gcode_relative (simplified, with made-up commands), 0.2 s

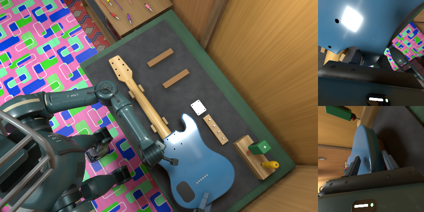R 503 -415 106, 76 49 -42, -2 -63 -78, 65. L 398 -145 92, 2 2 -100, -88 -47 -2, 42. Base. Camera 400 -182 1128, 11 21 -97, 88 -48 0

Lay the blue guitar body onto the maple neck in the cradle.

T1 G91 G1 X-4.4 Y-14.6 Z-3.1 A0.0 B0.0 C0.0 S63.0
T2 G91 G1 X-4.5 Y-14.6 Z-3.1 A0.0 B0.0 C0.0 S32.8
